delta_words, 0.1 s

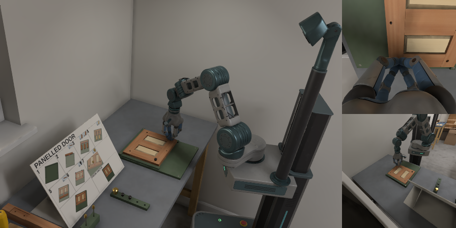R 95 992 1430, 0 100 0, -38 0 93, 2, tips 0 -10 159, 10 0 159, 0 11 159, -10 0 158. Base. Camera 1850, 5 51 86, 100 -10 0

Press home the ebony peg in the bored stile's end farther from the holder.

R down 13 tipaway 0 close 2t500510495i488500494m500488494r511500494 B500500500
